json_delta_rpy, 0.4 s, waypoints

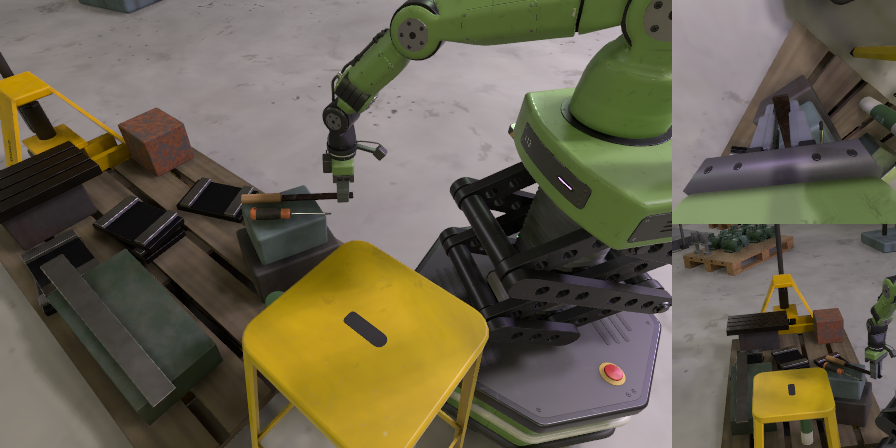R 379 -306 378, 0 1 -100, 13 99 1, 19. Camera 515 466 1056, -11 -70 -71, -99 17 -2

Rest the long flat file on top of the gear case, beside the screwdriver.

{"arm": {"position": {"x": 1.3, "y": 0.0, "z": -6.3}, "rotation": {"roll": -0.1, "pitch": -0.7, "yaw": 0.0}, "grip": 0.00}}
